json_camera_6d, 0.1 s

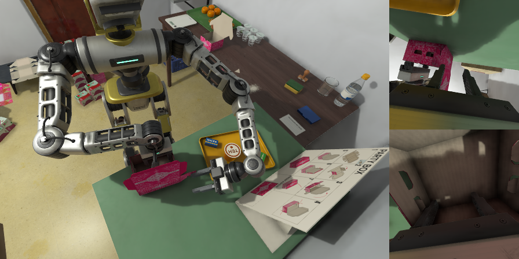R -148 125 772, -7 56 82, -93 26 -26, 80. L 3 186 663, -89 33 30, 12 82 -55, 43. Base. Camera 1570, 7 -56 -82
{"right": {"position": [-0.148, 0.125, 0.772], "rotation": [0.357, 0.785, -0.506, -0.932, 0.259, -0.255], "gripper": 0.080}, "left": {"position": [0.003, 0.186, 0.663], "rotation": [0.432, 0.459, 0.776, 0.121, 0.824, -0.554], "gripper": 0.043}, "base": [0.000, 0.000, 0.000]}

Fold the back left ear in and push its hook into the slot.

{"right": {"position": [-0.149, 0.129, 0.778], "rotation": [0.357, 0.788, -0.502, -0.931, 0.258, -0.256], "gripper": 0.080}, "left": {"position": [-0.008, 0.196, 0.684], "rotation": [0.433, 0.473, 0.767, 0.085, 0.826, -0.558], "gripper": 0.043}, "base": [0.000, 0.000, 0.000]}
